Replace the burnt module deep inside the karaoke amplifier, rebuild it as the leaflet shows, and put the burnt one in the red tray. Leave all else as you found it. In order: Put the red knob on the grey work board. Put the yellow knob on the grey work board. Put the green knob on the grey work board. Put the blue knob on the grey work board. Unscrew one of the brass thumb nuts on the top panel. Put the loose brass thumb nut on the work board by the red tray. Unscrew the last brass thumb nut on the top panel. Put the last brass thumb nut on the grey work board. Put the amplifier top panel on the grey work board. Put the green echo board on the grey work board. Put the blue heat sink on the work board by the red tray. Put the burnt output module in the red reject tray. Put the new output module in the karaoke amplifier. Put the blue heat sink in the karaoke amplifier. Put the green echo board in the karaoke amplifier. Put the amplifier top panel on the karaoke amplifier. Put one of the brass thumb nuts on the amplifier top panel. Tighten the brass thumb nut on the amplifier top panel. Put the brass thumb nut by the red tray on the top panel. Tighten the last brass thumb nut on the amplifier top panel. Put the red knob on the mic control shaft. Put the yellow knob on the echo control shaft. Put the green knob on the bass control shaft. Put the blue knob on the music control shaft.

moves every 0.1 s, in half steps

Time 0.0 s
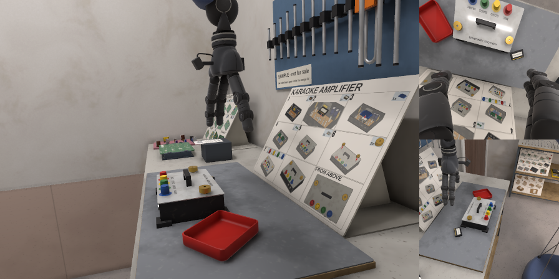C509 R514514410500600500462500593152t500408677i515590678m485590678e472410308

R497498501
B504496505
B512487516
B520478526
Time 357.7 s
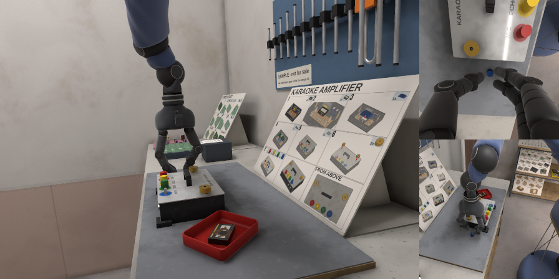C509 R478547429500600500402500480018t500479677i515519678m485519678e484411330

R497508501e506508502
hold
hold
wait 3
R499504502
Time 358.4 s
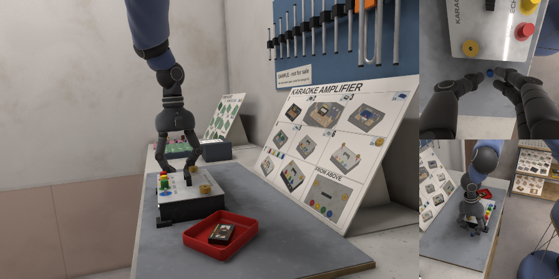C509 R478548429500600500402500480018t500479677i515519678m485519678e484412330

R501510503
R501516503
R499518502t500504500i500497500m500495500
R497516501t500505500i500496500
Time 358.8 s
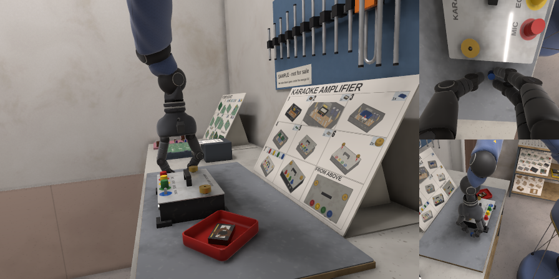C509 R478552429500600500402500480014t500481677i515518678m485517678e486414331

R498512499t500505500i500496500m500494500
R498506499t500505500i500496500m500494500
Rt500505500i500496500m500494500
Rt500499500i500496500m500498500
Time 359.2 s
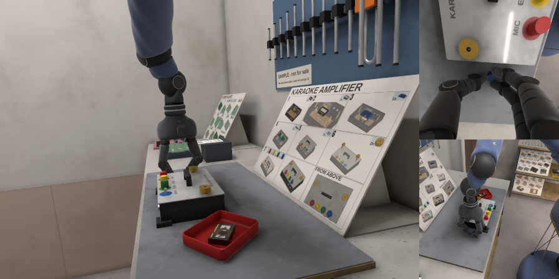C509 R478553429500600500402500480005t500485677i515514678m485512679e487415332

Rt500499500i500495500m500500499
R497498501i500495500
Ri500494500
Rt500504498i500497498m500497499
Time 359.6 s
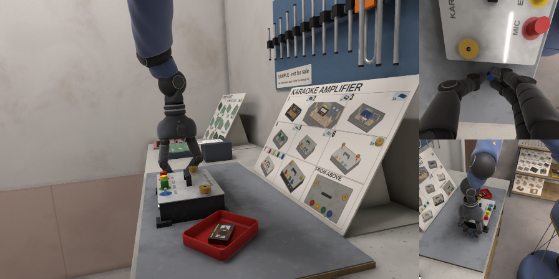C509 R478553429500600500402500480006t500483677i515511679m485512678e486415332

Rt500509497i500494497m500493498
Rt500511495i500493496m500492497
Rt500510496
hold
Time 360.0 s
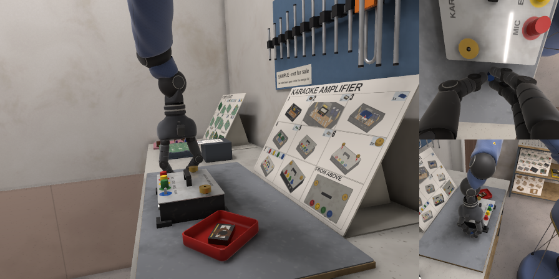C509 R478553429500600500402500480002t500486676i515510678m485510678e487415332

hold
R498486499
R496472499
R496454492e489476482
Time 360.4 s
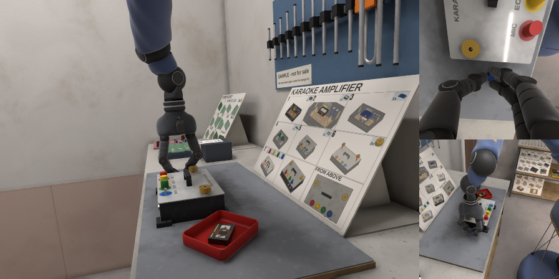C509 R478549429501600500402501480002t500486676i515510678m485510678e486414330

R497442482e484468470
R498432461e485464447
R496432440e487464427
R496444419t500510496i500493497m500493497e492468412
